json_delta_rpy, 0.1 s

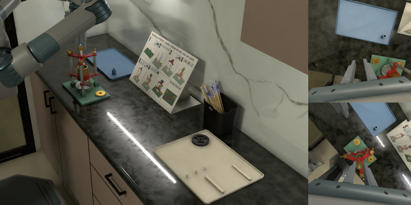R 503 56 268, 0 1 -100, 69 -72 0, 27. L 581 280 196, 0 -1 -100, 34 -94 0, 31. Base. Camera -241 -1807 1140, 46 72 -52, 85 -53 1

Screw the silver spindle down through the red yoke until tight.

{"right": {"position": {"x": 0.0, "y": -0.1, "z": -0.4}, "rotation": {"roll": -0.1, "pitch": -0.1, "yaw": -12.7}, "grip": 0.00}}
